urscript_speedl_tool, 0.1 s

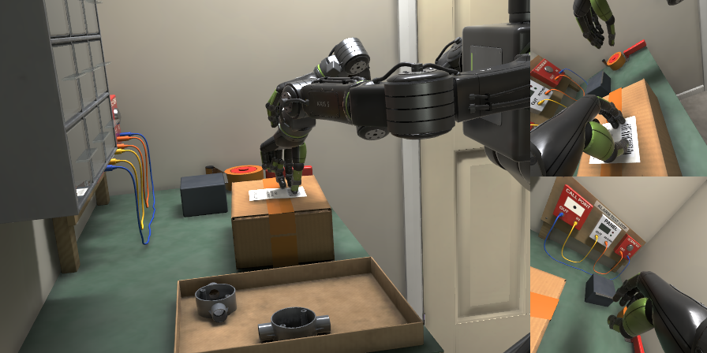R 23 239 1432, -34 94 9, -90 -35 25, 24, tips 15 27 124, 21 66 126, 4 66 125, -13 66 121, -28 69 109. L 26 329 1220, -4 100 6, 38 7 -92, 24, tips 14 -28 124, 24 -67 125, 6 -67 125, -10 -40 66, -21 -39 59. Base. Camera 450, -2 24 97, 100 8 0

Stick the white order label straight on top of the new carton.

speedl(in_tool([-0.093, 0.078, 0.004, 0.34, -0.05, 0.13]), a=5) # right
rq_move(191) # right
set_thumb([0.000, 0.000, 0.000]) # right
set_index([0.000, 0.000, 0.000]) # right
set_middle([0.000, 0.000, 0.000]) # right
set_ring([0.000, 0.000, 0.000]) # right
set_little([0.000, 0.000, 0.000]) # right
speedl(in_tool([-0.022, 0.036, -0.003, 0.00, 0.00, 0.00]), a=5) # left
rq_move(180) # left
set_thumb([0.008, 0.012, 0.002]) # left
set_index([0.000, 0.000, 0.000]) # left
set_middle([0.000, 0.000, 0.000]) # left
set_ring([0.000, 0.000, 0.000]) # left
set_little([0.000, 0.000, 0.000]) # left
set_base([0.000, 0.000, 0.00])
